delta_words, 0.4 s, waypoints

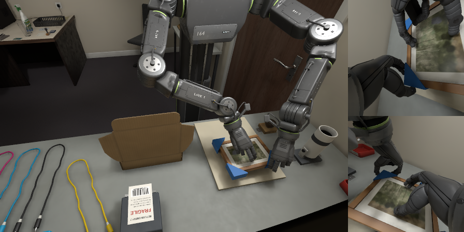R 289 558 403, 42 91 5, 19 -3 -98, 61, tips 13 2 105, 20 76 106, 5 76 105, -8 34 56, -18 33 50. L 387 576 363, 29 96 5, 54 -21 82, 41, tips 12 -12 104, 20 -66 105, 6 -66 105, -8 -33 56, -18 -33 50. Base. Camera 650, 0 68 73, 100 0 0

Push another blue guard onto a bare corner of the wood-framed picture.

R down 3 tipaway 0 open 1t500500500i500500500m498500501r499500500l500500499 L left 4 down 1 tipaway 0 open 3t501502500i500497500m499497500r499500500l500500500 B500500500
